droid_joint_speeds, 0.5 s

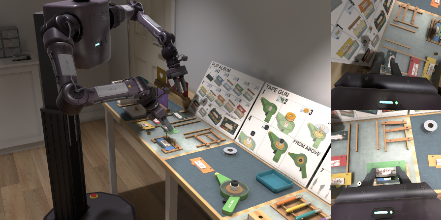R joints 36 39 -67 109 -43 -42 -106, 442 -9 88, 38 38 -84, 71 -70 0, 59. L joints 89 93 -118 121 -35 -10 -102, 422 324 145, 43 -26 -87, -51 -86 0, 25. Torso joints 819. Camera 899 -1435 771, -29 88 -38, 95 31 0

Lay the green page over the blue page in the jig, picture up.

[-0.13, 0.17, 0.01, 0.03, 0.19, 0.10, -0.18, 0.48, 0.00, -0.01, 0.00, -0.01, 0.01, 0.00, 0.00, 0.77, 0.002]
